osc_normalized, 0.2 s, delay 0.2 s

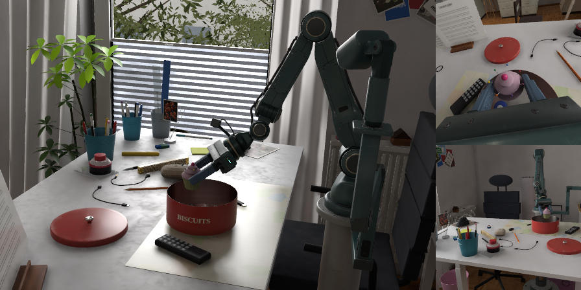R 428 91 136, 76 32 -57, 39 -92 0, 58. Camera 109 1374 658, 18 -93 -31, -98 -21 5

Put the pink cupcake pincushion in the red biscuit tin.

[0.037, 0.014, -0.206, 0.000, 0.000, 0.000, -0.01]
